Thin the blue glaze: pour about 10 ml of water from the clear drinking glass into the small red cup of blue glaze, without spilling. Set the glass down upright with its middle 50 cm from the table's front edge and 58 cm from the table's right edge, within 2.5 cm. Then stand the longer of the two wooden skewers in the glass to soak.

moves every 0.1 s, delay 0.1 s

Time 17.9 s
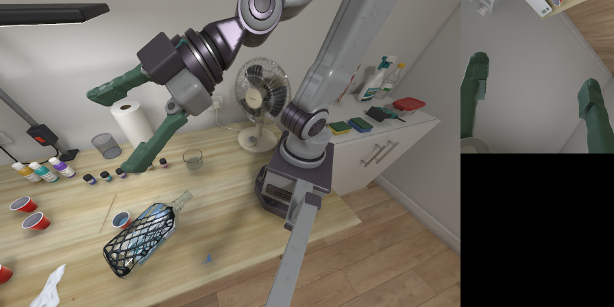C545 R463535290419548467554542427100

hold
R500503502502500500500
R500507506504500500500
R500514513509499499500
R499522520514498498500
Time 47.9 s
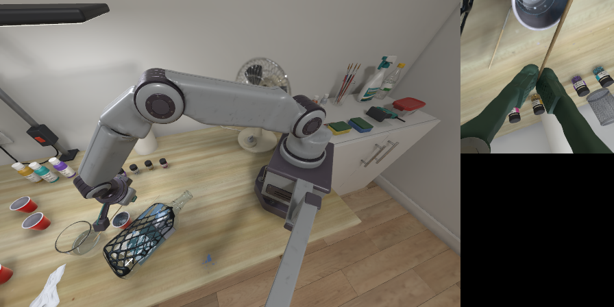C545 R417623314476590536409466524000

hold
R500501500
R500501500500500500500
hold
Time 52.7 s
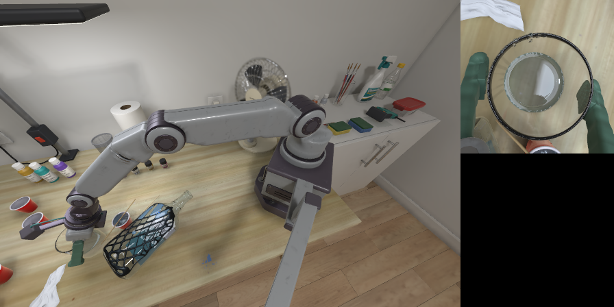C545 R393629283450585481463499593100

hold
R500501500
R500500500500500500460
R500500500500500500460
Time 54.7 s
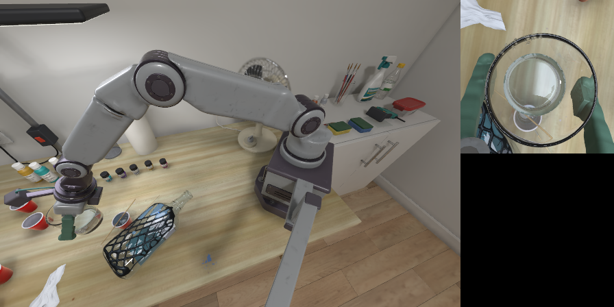C545 R398607294448584488477499597086

R522498544500509499500
R522500545500508500500
R523501548500508500500
R523500549500507499500
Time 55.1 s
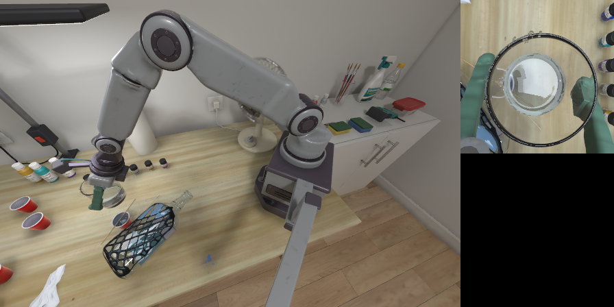C545 R408606313446584494489500599086

R524500550501506499500
R524501552501506500500
R524501552500505500500
R524500552500504499500
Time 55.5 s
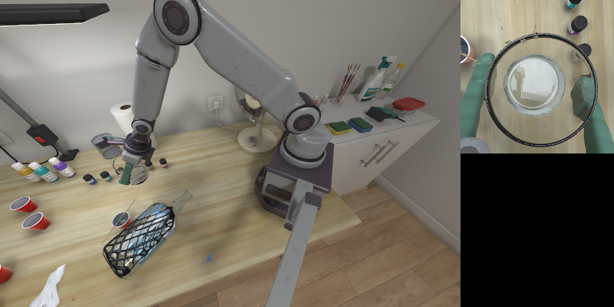C545 R418607334446584500498499600086

R525500552500504499500
R525501552500504500500
R525502551
R524506550501501500500
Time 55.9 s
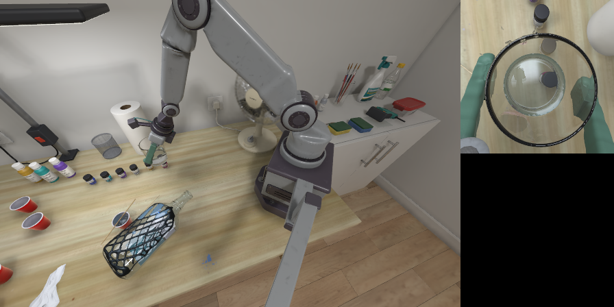C545 R431608359446584502503500600086

R522516546501498500500
R520526539501495500500
R513531526501492499500
R507533513501491499500
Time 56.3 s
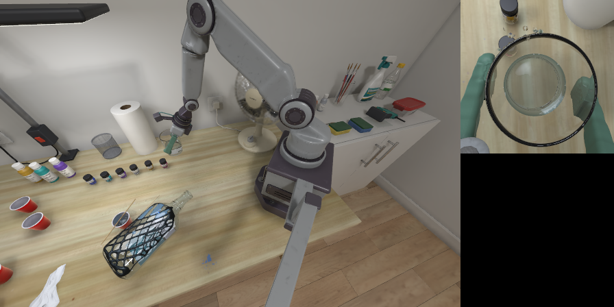C545 R438616375446584500498499600086

R503528504500492500500
R501520501500494500500
R500512500500496500500
R500507500500497500500
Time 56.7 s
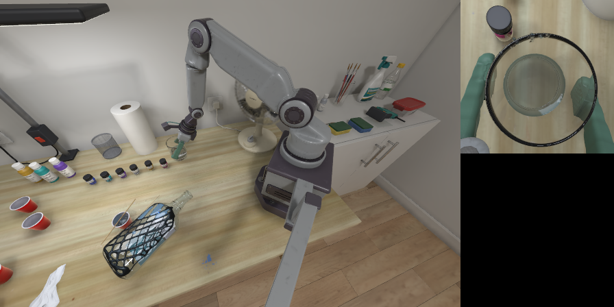C545 R439628377447584493486499599086

R500504500
R500502500500499500513
R500501499
hold
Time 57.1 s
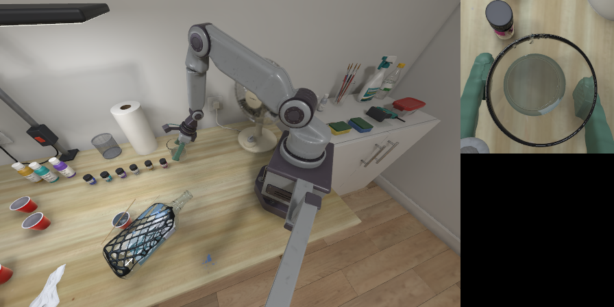C545 R439629377447584492484499599100

hold
hold
hold
R502495501
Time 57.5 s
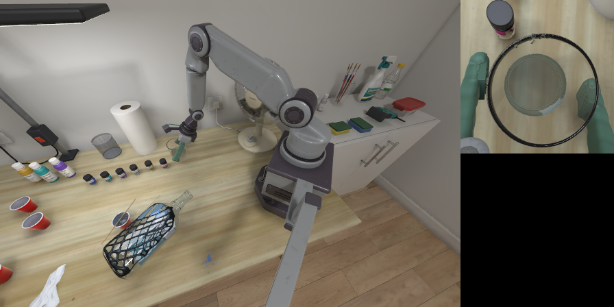C545 R439629377447584492485499599100

R504487501
R507475501
R509465500501500501460
R507457492502496502460
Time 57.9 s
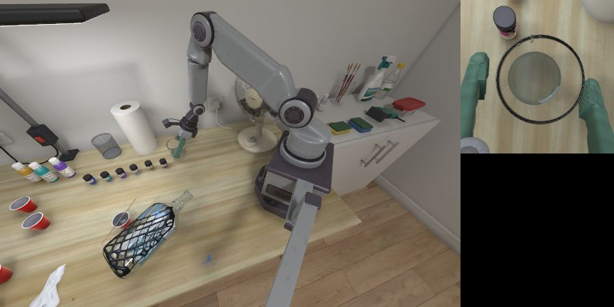C545 R442621377447584493485499599099

R503456480503491503460
R493470465503484503460
R484487453503478502465
R479497448503476502500
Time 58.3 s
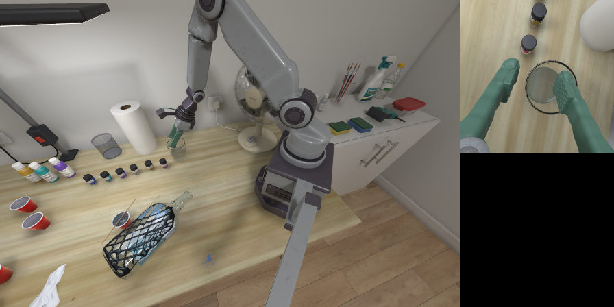C545 R440606363446583485464493593027

R479500447503475503500
R479501449504475503500
R480500451504475504500
R480500450504475505500
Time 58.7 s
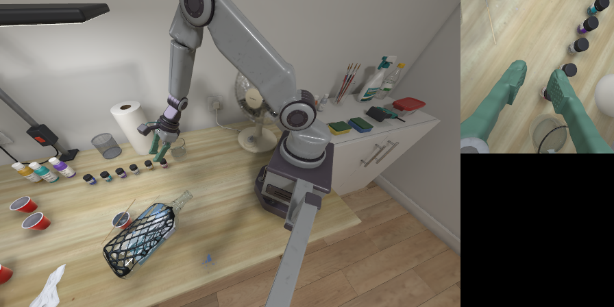C545 R432606344450582472436486576026

R479501450504475505500
R479502450505476506500
R480506452505478506500
R484519460505480504500
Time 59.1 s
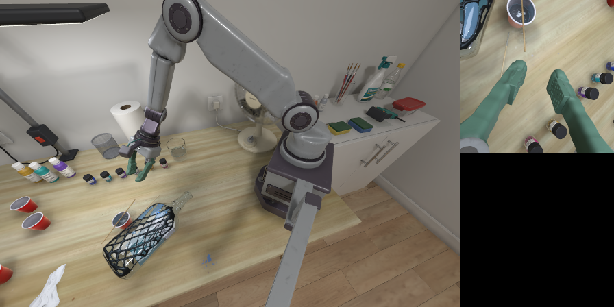C545 R423607322456581461415476547026

R488532470504484501500
R494533483503489499500
R498527495502495499500
R500518500501498499500
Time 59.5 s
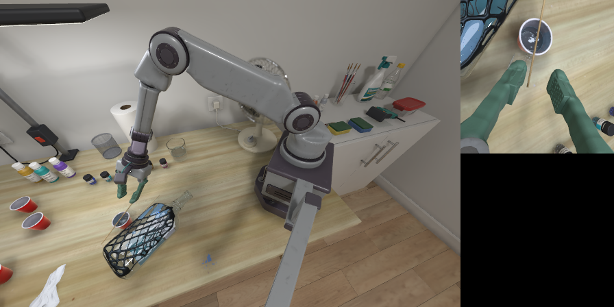C545 R419620311464583457407473526026

R500510501
hold
hold
hold
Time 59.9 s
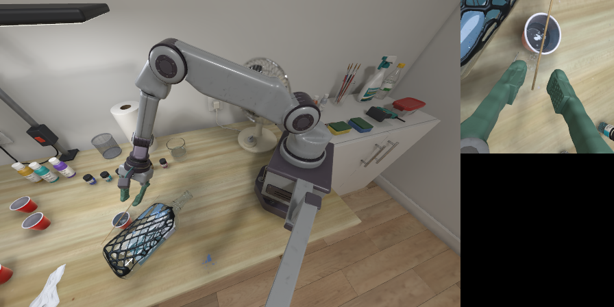C545 R419623311465583457407474525026

R499503500
R498506499
R497509498
R496512498500499500500
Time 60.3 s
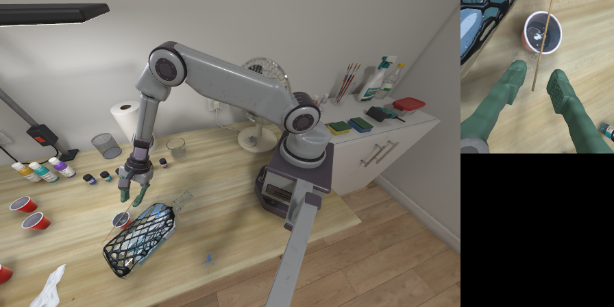C545 R418625311465583457407474525026

R496512498
R496509499
R497506499
hold
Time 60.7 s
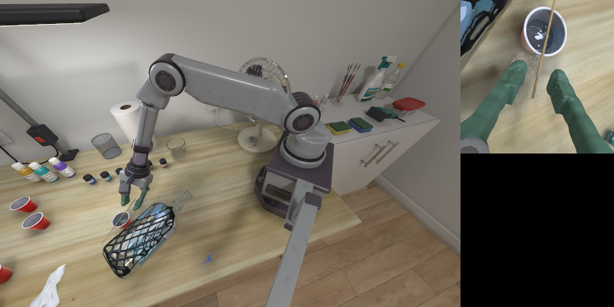C545 R416629310466583457407474524026

R500501500
R500500500500500500474
hold
R500500500
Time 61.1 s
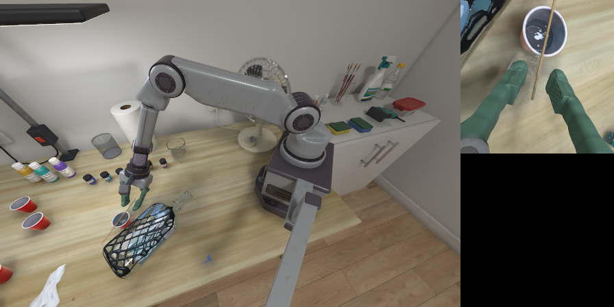C545 R416630310466583457407474524009

hold
hold
hold
hold
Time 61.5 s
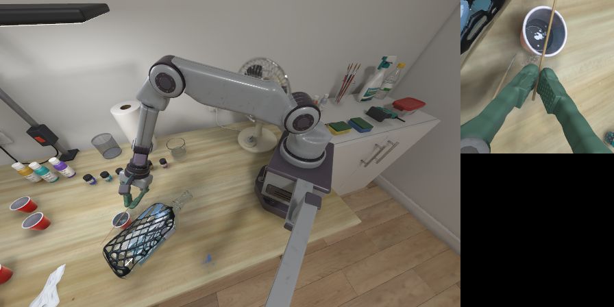C545 R416630310466583457407474524001

hold
R500495500
R500489501500499501500
R500480506501496504500
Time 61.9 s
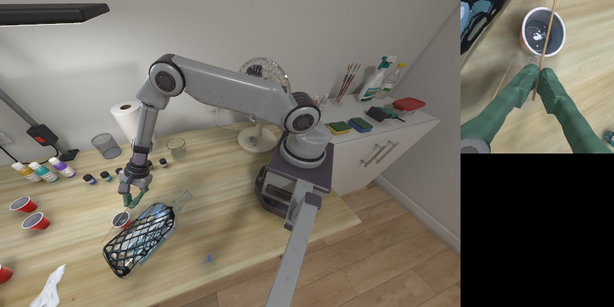C545 R416628310465583457407474524000

R500473513503493506500
R502471524506488508500
R503472533509483510500
R503475538512480511500
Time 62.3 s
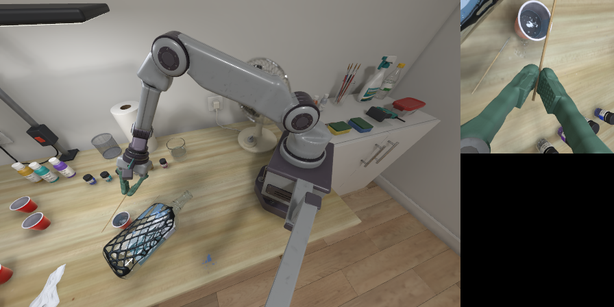C545 R417615320463582457408461505000

R503479538514479512500
R503481538515479511500
R503482537515479511500
R503483536515478511500
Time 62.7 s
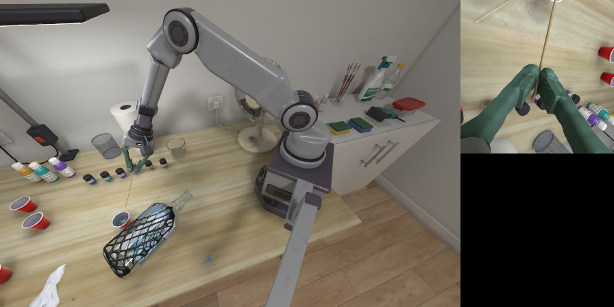C545 R418607336461584463421449468000

R503483535516478510500
R502483534517479509500
R502483534517479509500
R503484534517479509500
